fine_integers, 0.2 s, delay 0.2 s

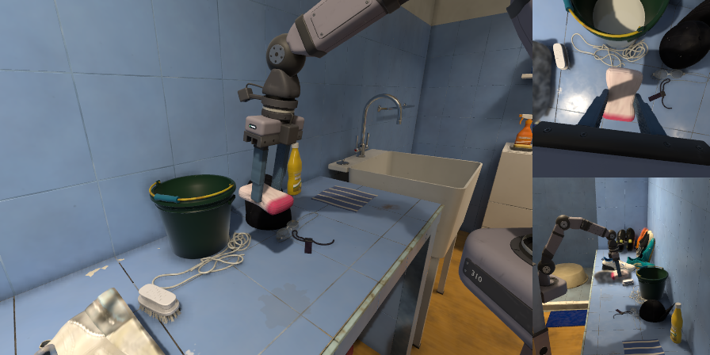R 452 -256 210, 14 -11 -98, -68 -74 -2, 53. Camera 448 265 409, 1 -95 -30, -100 0 -2
45211,-25596,21037,28682,-11186,2701,5302

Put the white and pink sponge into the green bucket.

52297,-30027,26637,28471,-10151,4609,5152
